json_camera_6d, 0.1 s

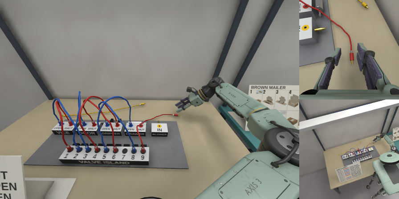R 192 54 675, -66 51 55, 24 -55 80, 40. Base. Camera 513, 0 -82 -57
{"arm": {"position": [0.192, 0.054, 0.675], "rotation": [-0.714, -0.658, -0.239, 0.238, -0.550, 0.801], "gripper": 0.040}, "base": [0.000, 0.000, 0.000]}

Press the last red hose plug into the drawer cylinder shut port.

{"arm": {"position": [0.178, 0.058, 0.667], "rotation": [-0.846, -0.527, -0.081, 0.264, -0.546, 0.795], "gripper": 0.040}, "base": [0.000, 0.000, 0.000]}
